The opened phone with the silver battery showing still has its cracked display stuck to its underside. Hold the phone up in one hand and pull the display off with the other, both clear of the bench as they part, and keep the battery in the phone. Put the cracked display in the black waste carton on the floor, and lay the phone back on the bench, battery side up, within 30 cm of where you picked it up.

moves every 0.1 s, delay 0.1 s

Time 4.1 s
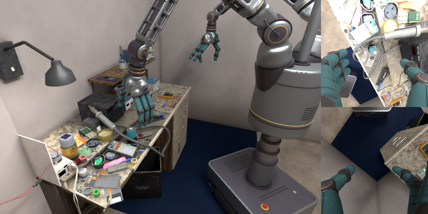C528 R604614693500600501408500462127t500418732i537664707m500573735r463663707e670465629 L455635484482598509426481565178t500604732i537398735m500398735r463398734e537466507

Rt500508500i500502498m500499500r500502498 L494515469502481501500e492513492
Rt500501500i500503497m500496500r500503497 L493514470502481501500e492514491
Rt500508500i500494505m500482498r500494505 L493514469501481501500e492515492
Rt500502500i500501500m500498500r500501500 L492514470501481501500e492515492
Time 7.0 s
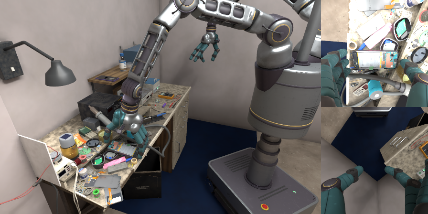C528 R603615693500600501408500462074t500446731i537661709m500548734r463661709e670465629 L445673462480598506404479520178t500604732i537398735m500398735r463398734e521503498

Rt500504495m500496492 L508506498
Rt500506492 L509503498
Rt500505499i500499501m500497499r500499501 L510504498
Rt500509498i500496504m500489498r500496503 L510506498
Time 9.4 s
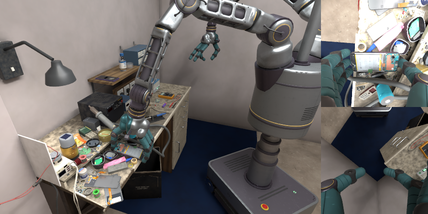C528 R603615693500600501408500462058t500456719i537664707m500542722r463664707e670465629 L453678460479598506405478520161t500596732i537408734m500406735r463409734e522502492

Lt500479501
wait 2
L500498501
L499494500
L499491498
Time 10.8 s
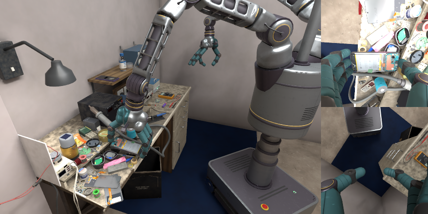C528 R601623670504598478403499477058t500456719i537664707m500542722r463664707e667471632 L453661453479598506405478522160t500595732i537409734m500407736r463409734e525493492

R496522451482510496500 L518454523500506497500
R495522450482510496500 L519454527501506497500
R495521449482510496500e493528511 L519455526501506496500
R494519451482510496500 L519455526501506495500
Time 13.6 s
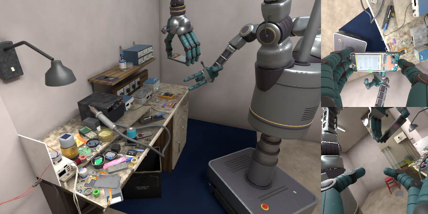C528 R579612582474461412415553502058t500456719i537664707m500542722r463664707e666555650 L526572549511598514435497576160t500595732i537409734m500407736r463409734e594422491

R498490517479505497500 L533496545502508496500
R498490518479504497500 L533496546502507496500
R497491519479504498500e516534496 L533496546502507496500
R497490519479504498500e522536497 L533496546502508496500
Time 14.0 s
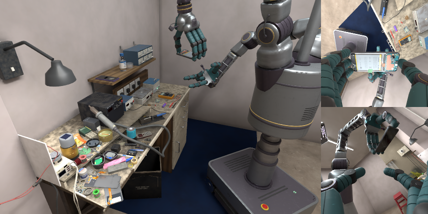C528 R578607588468442425417556492058t500456719i537664707m500542722r463664706e671568649 L539570565515598513443498582160t500595732i537409734m500407736r463409734e594422493

R498490519479504498500e522533497 L533496546502508496500
R498490518479504497500 L532496546502507496500
R498490517480504497500 L532496546502507496500
R497489518480504497500 L532496545502507496500
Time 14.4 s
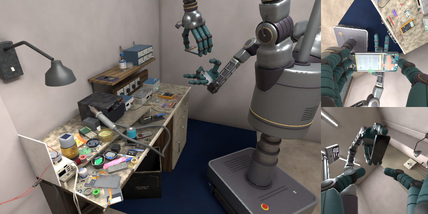C528 R577601598463423448419554479058t500456719i537664707m500542722r463664706e678580647 L555568585521597512452500588160t500595732i537409734m500407736r463409734e591422500

R497489518480504498500 L532496543502507496500
R497487516480504499500 L526497536502506497500
R495483514481503500500 L518498527502504498500
R492475507485502503500 L509499514502502498500
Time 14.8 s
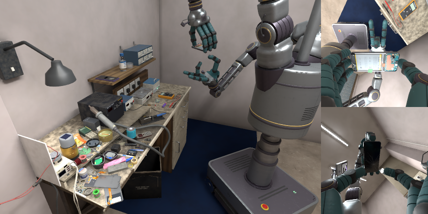C528 R576594606459413473418548469058t500456719i537664707m500542722r463664706e683587646 L567566601525596509461501592160t500595732i537409734m500407736r463409734e589423510

R489469501489501507500
R488469497493501509500
R490475496496500508500
R494486497498500504500
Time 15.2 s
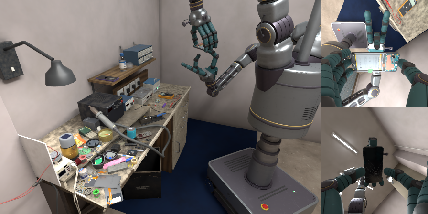C528 R573582607467406486414535464058t500456719i537664707m500542722r463664706e681589644 L569566604527596510462501592160t500595732i537409734m500407736r463409734e589423512

R498496499499500501500
hold
hold
R498501500 L498501500
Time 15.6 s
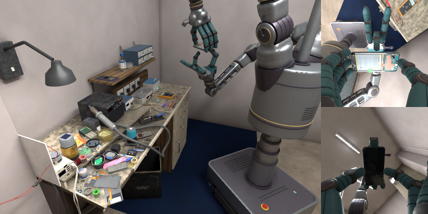C528 R572579606470405488413533463058t500456719i537664707m500542722r463664706e679590643 L569566604527596511462500592160t500595732i537409734m500407736r463409734e589423511

R498501500
R497501500 L498501500
R497501499 L497501500
hold
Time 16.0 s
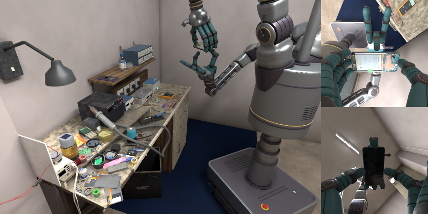C528 R572579606470406487413533463058t500456719i537664707m500542722r463664706e679590643 L569566604527596511462500592160t500595732i537409734m500407736r463409734e589423511

hold
hold
R498498499
R498494497
R498492497
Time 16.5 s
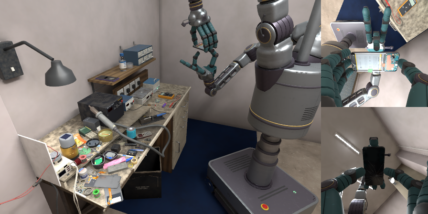C528 R572579606470406487413533463058t500456719i537664707m500542722r463664706e678589643 L568566604527596511462500592160t500595732i537409734m500407736r463409734e588423512

R498494497e498492503
R498497499
hold
hold
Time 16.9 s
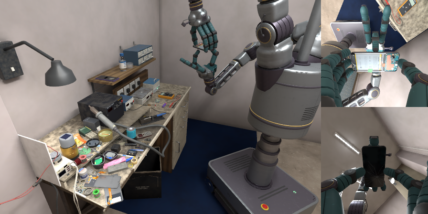C528 R571576605469406487413533464058t500456719i537664707m500542722r463664706e678587644 L568566604527596511462500592160t500595732i537409734m500407736r463409734e588423512

hold
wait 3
R500502500
hold
hold
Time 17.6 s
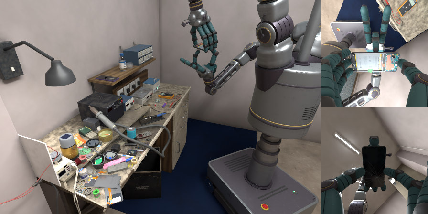C528 R571576605470406487413533463058t500456719i537664707m500542722r463664706e678587644 L568566604527596511462500592160t500595732i537409734m500407736r463409734e588423512

hold
R498498499
R497496499500500501500
R497495499
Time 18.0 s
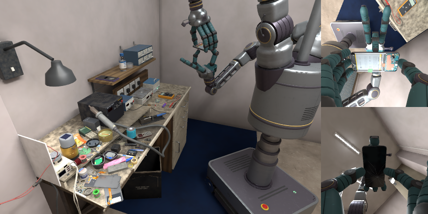C528 R571575605470406487413533463058t500456719i537664707m500542722r463664706e678587644 L568566604527596511462500592160t500595732i537409734m500407736r463409734e588423512

R497496499t500501498
hold
R498498500m500501501
hold
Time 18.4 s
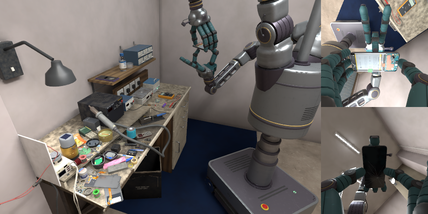C528 R571574604470405487413532464058t500456718i537664707m500542721r463664706e678586644 L568565604527596511462500592160t500595732i537409734m500407736r463409734e589423511

Rt500501500
Rt500501498m500500501
Rt500504493m500499500
Rt500506498i500497503m500491497r500496503
Rt500510498i500492507m500482494r500492507
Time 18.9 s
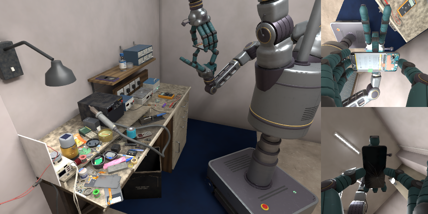C528 R571574605470405487413533464056t500458714i537664707m500542721r463664707e678586644 L568565604527596511462500592160t500595732i537409734m500407736r463409734e589423511

Rt500514498i500490508m500475492r500490508
Rt500514496i500490508r500490508
Rt500515494i500490508m500477492r500490508
Ri500490507r500490507
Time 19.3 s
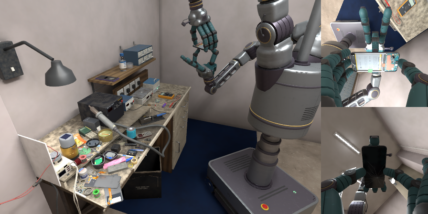C528 R571574605470405487413532464055t500458716i537654714m500541720r463654714e678586644 L568565604527596511462500592160t500595732i537409734m500407736r463409734e589423511

Ri500489507r500489507
Ri500489507r500489507
Ri500489506r500489506
R498498500i500489506r500489506
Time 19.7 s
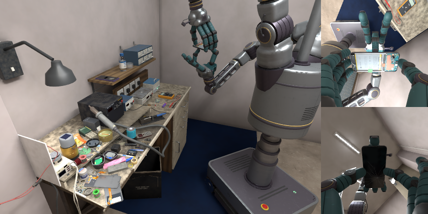C528 R571574605470405487413532464055t500458716i537641724m500541720r463640724e678586644 L568565604527596511462500592160t500595732i537409734m500407736r463409734e589423511

R498497500i500489506r500489506
Ri500489505r500490505
hold
hold
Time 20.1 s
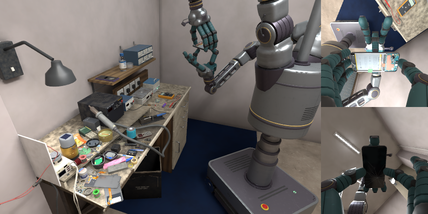C528 R571574605470405487413532464055t500458716i537627731m500541720r463627731e678586644 L568565604527596511462500592160t500595732i537409734m500407736r463409734e589423511

Rt500508497i500501500m500488496r500500501
Rt500499500i500504499m500499500r500503499
Rt500499502m500501502
R498500499499500501500i500502499m500501503
R498501499499500502500t500500502
